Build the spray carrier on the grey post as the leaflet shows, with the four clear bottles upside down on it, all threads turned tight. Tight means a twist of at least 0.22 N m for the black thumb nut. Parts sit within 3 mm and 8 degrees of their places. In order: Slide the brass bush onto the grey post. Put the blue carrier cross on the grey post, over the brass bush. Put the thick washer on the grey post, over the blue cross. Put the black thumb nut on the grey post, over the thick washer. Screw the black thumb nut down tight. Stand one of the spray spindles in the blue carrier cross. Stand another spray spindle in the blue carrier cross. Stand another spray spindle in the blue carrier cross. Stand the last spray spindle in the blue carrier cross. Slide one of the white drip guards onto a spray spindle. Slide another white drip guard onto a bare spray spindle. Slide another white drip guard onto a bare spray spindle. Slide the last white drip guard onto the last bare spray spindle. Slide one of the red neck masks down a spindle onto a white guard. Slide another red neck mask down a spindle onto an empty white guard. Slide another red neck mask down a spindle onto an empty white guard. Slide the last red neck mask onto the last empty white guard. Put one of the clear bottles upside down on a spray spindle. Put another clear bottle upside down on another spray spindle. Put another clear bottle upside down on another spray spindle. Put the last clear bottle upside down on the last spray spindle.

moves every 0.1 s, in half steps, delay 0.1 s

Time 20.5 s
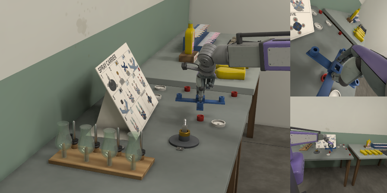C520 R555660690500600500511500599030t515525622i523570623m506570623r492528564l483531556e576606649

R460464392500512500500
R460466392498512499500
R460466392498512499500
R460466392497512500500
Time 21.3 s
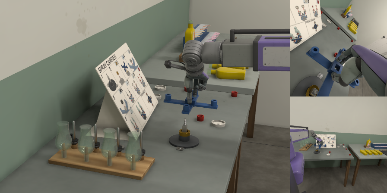C520 R541648649499600501528499596030t515525622i523570623m506570623r492529564l483531556e561596614

R472516427498508499500
R481532451497506500500
R492532474
R497520490
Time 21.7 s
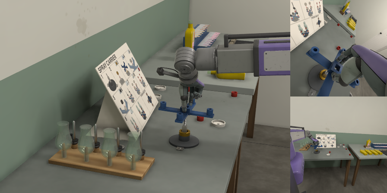C520 R536652636500600501533499594030t515525622i523570623m506570623r493529564l483531556e555598602

hold
hold
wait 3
R503498502
hold
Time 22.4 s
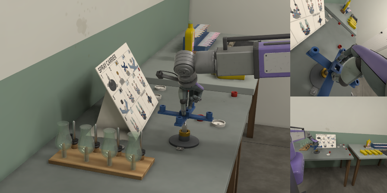C520 R535654635500600500533500594030t515525622i523570623m506570623r493529564l483531556e554600602

hold
R502496501
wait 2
R500506503501500498500t501525491i500487497m500486495
R500514503501498498500t500520494i500490498m500489496
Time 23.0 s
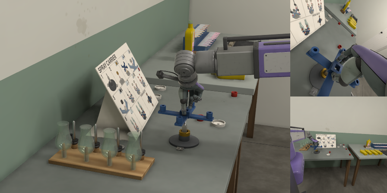C520 R536654636500600500533500594030t515525622i523570623m506570623r493529564l483531556e554600602

R499518502t500516496i500492499m500491497
R500518500t500513496i499494499m500492497
R500524500t501512497i499495499m500493498
R502530501t501511497i499496499
